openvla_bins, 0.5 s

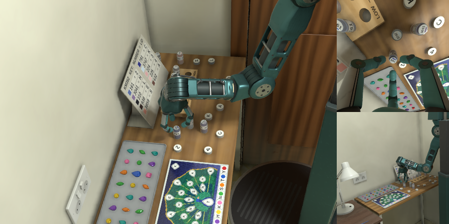R 25 39 1569, 9 67 73, 36 66 -66, 39, tips 0 -28 152, 24 14 152, -24 14 152. Base. Camera 1258, -9 -67 -74

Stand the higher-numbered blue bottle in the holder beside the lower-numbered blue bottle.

131 143 145 128 128 128 52 128 131 128 125 126 128 131 126 128 128 128 128
